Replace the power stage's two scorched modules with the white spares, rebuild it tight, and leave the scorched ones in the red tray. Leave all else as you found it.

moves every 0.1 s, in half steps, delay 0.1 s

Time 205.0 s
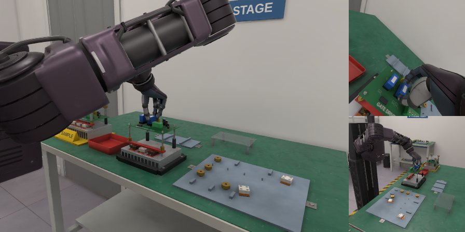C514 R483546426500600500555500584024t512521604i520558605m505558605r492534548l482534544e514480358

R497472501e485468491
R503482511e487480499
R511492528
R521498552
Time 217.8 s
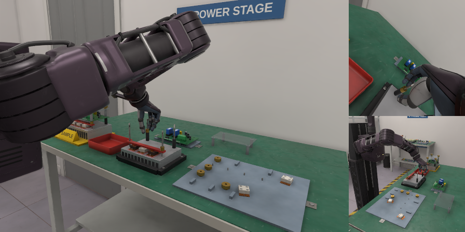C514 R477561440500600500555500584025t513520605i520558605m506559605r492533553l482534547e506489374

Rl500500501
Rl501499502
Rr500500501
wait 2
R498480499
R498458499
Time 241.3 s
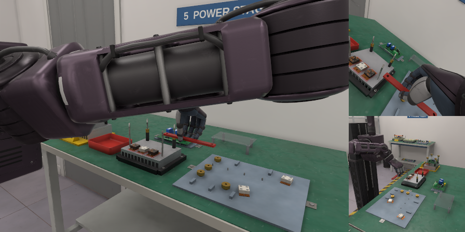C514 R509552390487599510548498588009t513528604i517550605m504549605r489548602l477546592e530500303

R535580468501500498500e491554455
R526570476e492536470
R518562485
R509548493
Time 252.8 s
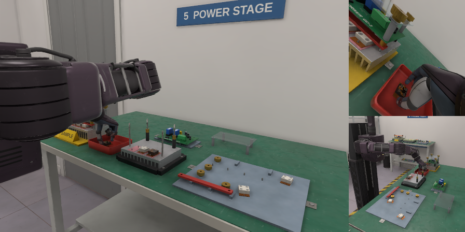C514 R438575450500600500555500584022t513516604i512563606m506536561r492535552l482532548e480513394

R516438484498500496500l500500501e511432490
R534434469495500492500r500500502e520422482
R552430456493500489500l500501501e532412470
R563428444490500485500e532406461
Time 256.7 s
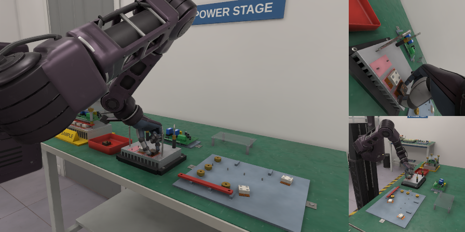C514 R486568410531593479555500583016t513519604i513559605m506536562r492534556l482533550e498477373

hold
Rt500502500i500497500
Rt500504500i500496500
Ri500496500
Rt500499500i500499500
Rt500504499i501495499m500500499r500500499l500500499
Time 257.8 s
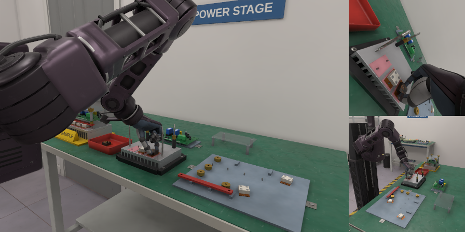C514 R486567410531593479555500583009t513524604i513554605m506536560r491534553l482533548e498477373

Rt501508498i501491498m500500497r500500498l500500498
Rr500500498l500500498
Rt500507498i501492498m500500497r500500498
R498492499i501493498r500501498l500501499
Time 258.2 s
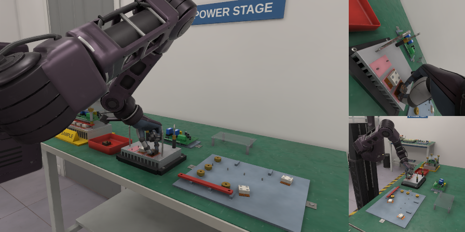C514 R486567410531593479555500583009t513524604i513554606m506536556r492533550l482533545e498477373

R498480499i502492497m500501498l500501499
R498460499i501493498e496468479
R498442499t501504499i501496499m500501501r500501500e494456471
R497428501i500496499l500500501e495448462
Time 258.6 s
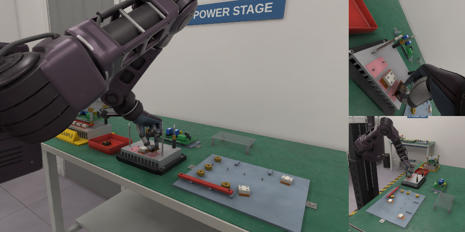C514 R486563410531593479555500583010t512523604i513554605m506537554r492534549l482534544e498474371

R497420501m499500502r500501501e496448456
R497424501500498500500m499499502e494454455
R494432503e495464462
R483450513500496500500e487476483
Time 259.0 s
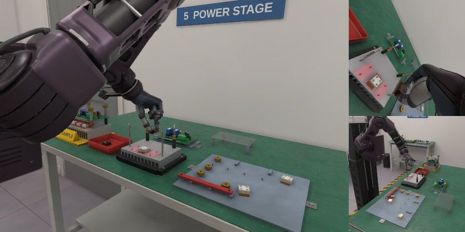C514 R486548410531593480554500584010t513523604i513554605m505537556r492535550l482534545e497464363

R468470527500494500500
R448488544500490500500
R429496558498488499500
R420500564500486500500
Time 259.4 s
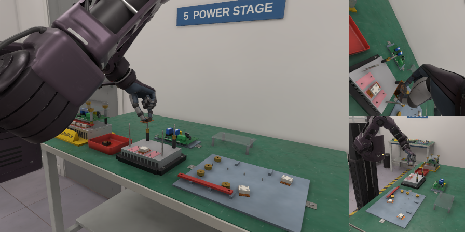C514 R479543416532593481550500586010t513523604i513554605m505536556r492535550l482534545e493461363

R419500566501484498500e442514551
R428502559500484500500e456522546
R437504551500486500500t500505499i501495499r500500501l501500501e476538544
R447518543502488501500t500506499i501494499l501500500e499556546
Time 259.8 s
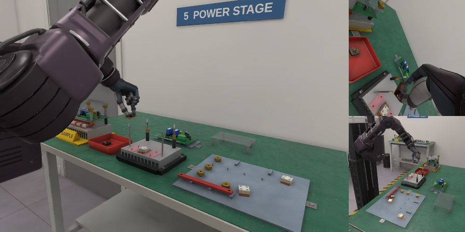C514 R464543429534593484541501591010t513523604i513554605m505536556r492535550l482534545e482465374

R451538540502486501500t500504499i501496499e503574550
R451560540502484501500i500495499e501592557
R450578542500484500500l500500501e494604557
R452586539501484498500t500505499e485600549
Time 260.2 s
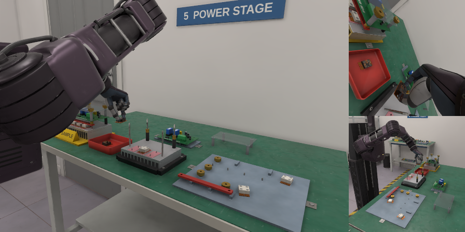C514 R455549436535593487534501594010t513523604i513554605m505536556r492535551l482534545e482478384

R456586535503486499500t500506499i501493498r500500499l500499500e481594540
R467580525502488501500t500507499m500501499l500500499e485582529
R482570515t500508499i501492498r500500498l500501498e494566518
R492560505t500509498i501491498m500501498e498554511
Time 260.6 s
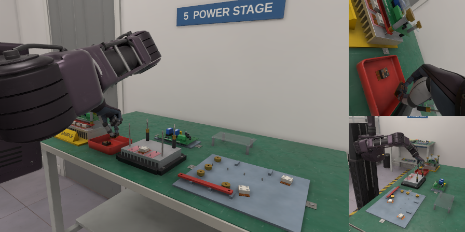C514 R447567444536593490524501597010t513523604i513554605m505537556r492535550l482534545e479497392

R497546501t501508498i501493498r500501498e501542505
R498532499t501504499i501496499r500500499
R498516499t500499500i500500499m500500501r500500501l500499501
R498506499t500497500i500502500
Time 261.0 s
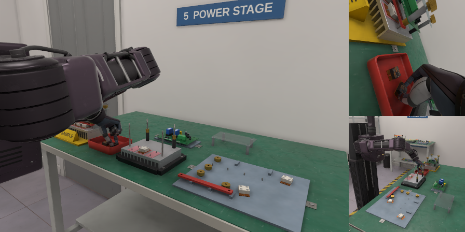C514 R446576444536593491524500597010t513523605i513554605m505538554r492535548l482535544e478506394

Rt500496500i500504500
Rt500492500i500508500m500500502r500500502l500500501
R499498497500498500500t500494500r500500502l501499502
Rm500500505r500500503l501499503
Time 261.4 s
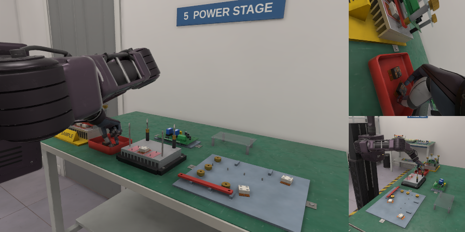C514 R446577444536593491524500597019t513517605i513561605m505537556r492535550l481534545e478506394

Rt500499500
Rm500499504
Rr500500502l500500502
R500490500
R498470499m500500501e499476497
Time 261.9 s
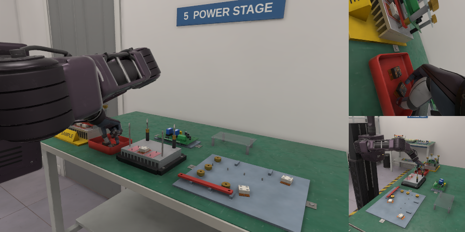C514 R446576444536593491523500597023t513515605i513563605m505537561r492535553l482533548e479506394

R502448497r500499501e504458493
R511434490502500501500e515446486
R526424480501500503500e536440475
R541416471501500505500e553436462
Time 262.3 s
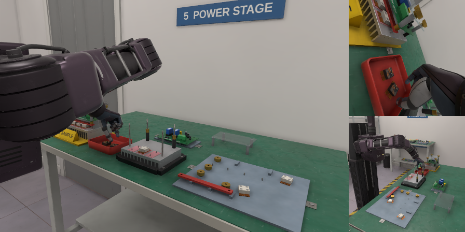C514 R447568443536593492523500597022t513515605i513563605m505536562r492534555l482533550e480499392

R552414463500500507500e558424449
R556416461502500508500e549404436
R556426461500498507500e534400432
R552442463501500505500e528414433
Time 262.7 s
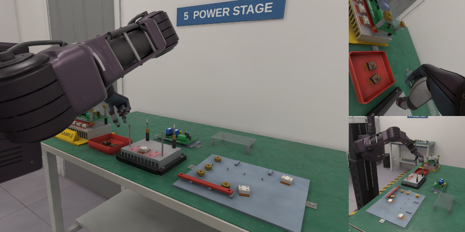C514 R455554438532594493523500597022t513515605i513563605m505536562r492534555l482533550e490484383

R554462460500500507500e540450436
R564480454500500507500e559478435
R578494446500498507500e574496425
R588500441500498507500
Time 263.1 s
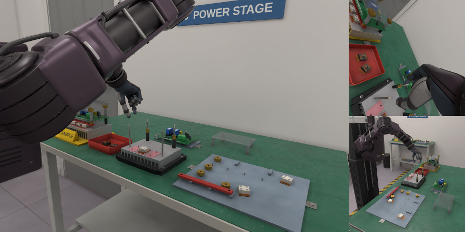C514 R467543429527596494522500598022t513515605i513563605m505536562r492534555l482533550e499472369

R594500435502500508500
R595498433501500510500
R592498436501500510500
R587500440500500507500
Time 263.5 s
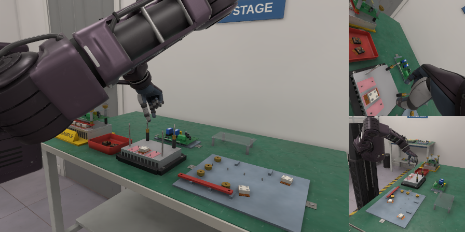C514 R486543417521598496521500598022t513515605i513563605m505536562r492534555l482533550e515475350

R582504444500498507500
R574512449500498507500
R574524449502500508500
R578536446502500508500e529574403
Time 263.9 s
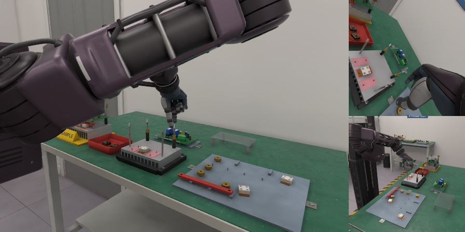C514 R502544406515599497520500598022t513515605i513563605m505536562r492534555l482533550e526483329

R582544444502500508500e522580399
R586548441502498508500e511584402
R587548440500498507500
R587546440500500507500
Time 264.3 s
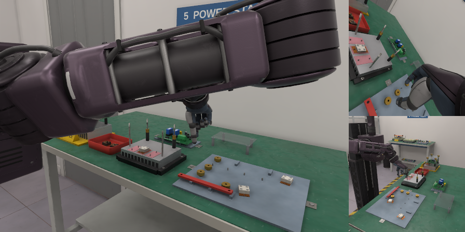C514 R518553395509600498520500598022t513515605i513563605m505536562r492534555l482533550e530497309

R586546441502500508500
R581544446502500508500
R573540450501498505500
R563536456500498504500
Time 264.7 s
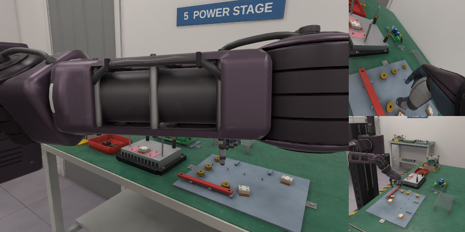C514 R535562383503600500519500598022t513515605i513563605m505536562r492534555l482533550e528507295

R552528463
R540522472501500503500
R526514483
hold
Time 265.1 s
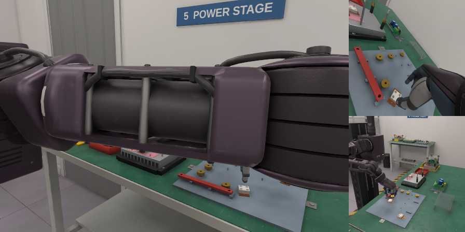C514 R545567376501600500519500598022t513515605i513563605m505536562r492534555l482533550e527511290

hold
hold
R497498501
hold
hold
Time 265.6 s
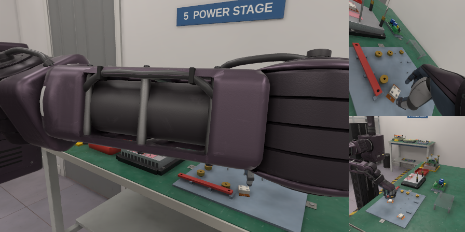C514 R548569375500600500519500598022t513515605i513563605m505536562r492534555l482533550e526511289

R493516500500502500500
R490532501
R490540501
R495532501
R496520500
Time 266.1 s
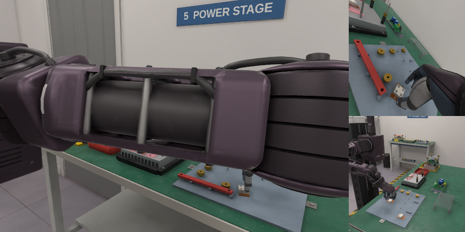C514 R547573375500600500519500598022t513515605i513563605m505536562r492534555l482533550e527512290

hold
R497500501
Rt500506500i500495500
Rt500512500i500489500
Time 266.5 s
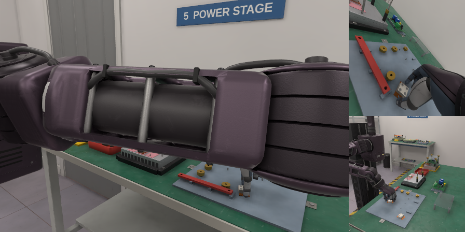C514 R546576375500600500519500598022t513515605i513563605m505536562r492534555l482533550e527512290

Rt500504500i500495500
Rt500506499i500494499m500500499
Rt501510497i501490497m500500497r500500497l500500498
Rt501513497i502488497l501500498
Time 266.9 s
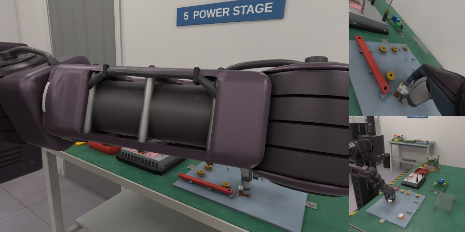C514 R546576375500600500519500598011t513523605i513556605m505536562r492534555l482533550e527512291

Rm500500497
Rm500500497r500500498l501501498
Rr500500498l500500498
Rm500500497r500500498l500500498
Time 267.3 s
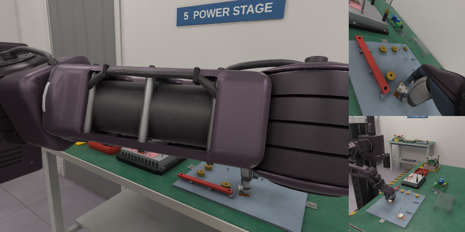C514 R546576375500600500519500598008t513525604i514555605m505537558r492534552l483533547e527512291

hold
Rm500500498r500500498l500500498
R497490501
R497472501m500501498r500501498l500501498
R487454506500502500500
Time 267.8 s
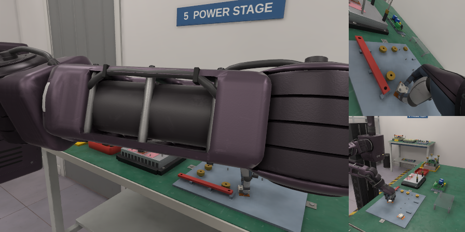C514 R546576375500600500519500598008t513525604i514555605m505537555r492534549l482533544e527512290

R471448518500506500500
R449448531500508500500
R428448543500510500500r499501499l500501499
R414446551500510500500
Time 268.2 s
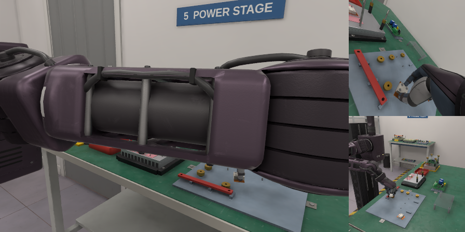C514 R542567378500600500523500597009t513525604i514555605m505538553r492535548l482534543e527511290

R409446555500512500500
R407448554500514500500
R407448554500514500500
R407448554500514500500
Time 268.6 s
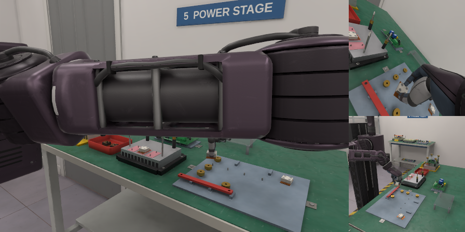C514 R525556388500600500530500595009t513525604i514555605m505538553r491536547l482535542e530506299

R406448556500514500500e505446594
R405454555499514502500e496444605
R404462557499514502500e487442613
R400472559502514501500e475438617
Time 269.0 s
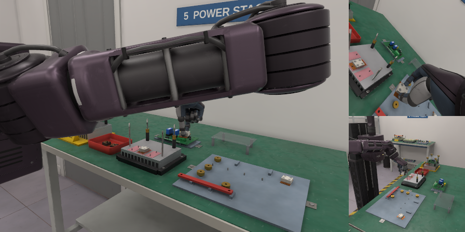C514 R507547398501600500539500592009t513525604i514555605m505538553r491536547l482535542e531496318

R397484560502514501500e453422623
R398492558502514501500e431410620
R405496555500512500500e422422612
R415498550500510500500t502510497e423442594
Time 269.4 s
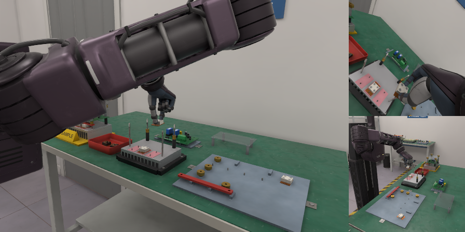C514 R487543410500600500548500588009t513525604i514555605m505538553r491536547l482535542e522481342

R429500542502508501500e430456575
R445506530502506501500e446474556
R462514522500504500500
R477532512
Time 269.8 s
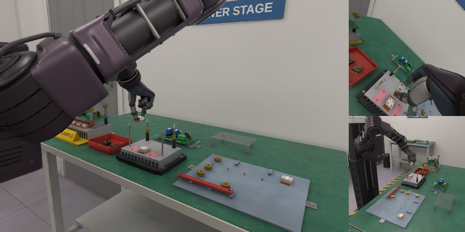C514 R473543419500600501553499585009t514525604i514555605m505538553r491536547l482535542e508471358

R490556506500502500500
R497572501
R497578501e500546535
R497568501
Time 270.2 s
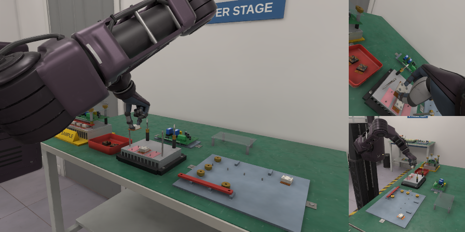C514 R470553420500600500554500584009t514525604i514555605m505538553r491536547l482535542e507477365

R497554501
R498534499
R498516499
hold
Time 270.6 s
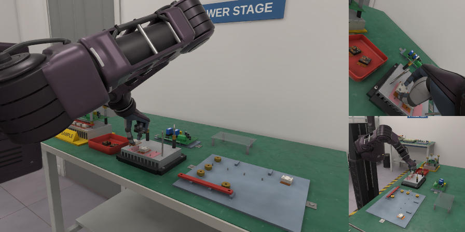C514 R470564420500600500554500584009t514525604i514555605m505538553r491536547l482535542e507484370

hold
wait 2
R498500499502502501500
R499502497504502505500
R499504497503502506500
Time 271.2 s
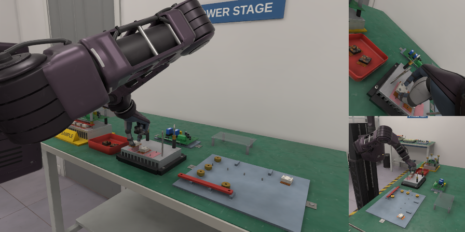C514 R470565420500600501555500584009t514525604i514555605m505538553r491536547l482535542e507485370

R499504497
R498504499
R498504499
R497504501
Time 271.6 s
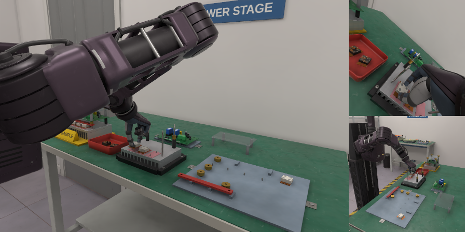C514 R471566420497600502555500583009t514525604i514555605m505538553r491536547l482535542e509486369

R497504501
R497504501
R498504499
R498504499t500505499i500495499
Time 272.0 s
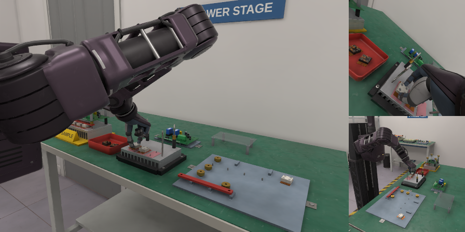C514 R471566420497600502555500583009t514525604i514555605m505538553r491536547l482535542e509487370

Rt500499500i500499500
Rt500498500i500502500
R496500500t500496500i500504500
Rt500493500i500507500m500499502r500500501l500500501
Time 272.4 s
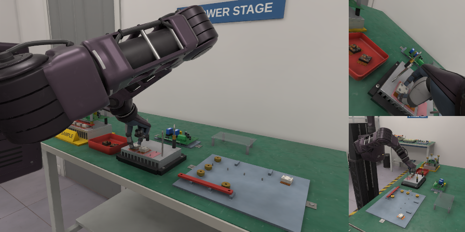C514 R471567420497600502555500583012t513523605i513556605m505538553r491536547l482535542e509488370

Ri500505500m500500505r500497503l500498504
Rm500499506r500498505l500499503
Rt499499500m500500505r500499503l501499505
Ri499500500m500500504r500500502
